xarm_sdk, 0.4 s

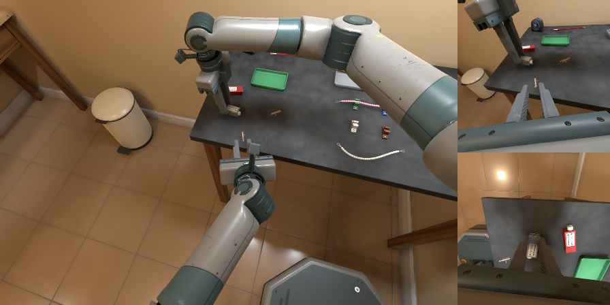R 555 -568 30, -18 2 -98, -11 -99 0, 24. L 463 -437 40, 29 -78 -56, -94 -35 0, 25. Camera 367 -96 652, 18 -44 -88, -96 -28 -6
right.set_servo_cartesian([554.6, -568.4, 30.4, 179.9, 10.2, -6.1])
right.set_gripper_position(159)
left.set_servo_cartesian([462.7, -437.2, 40.3, -179.6, -56.0, -70.1])
left.set_gripper_position(165)

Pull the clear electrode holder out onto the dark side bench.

right.set_servo_cartesian([554.2, -568.6, 20.8, 179.9, 10.1, -6.0])
right.set_gripper_position(279)
left.set_servo_cartesian([462.6, -437.2, 40.2, -179.6, -56.1, -70.1])
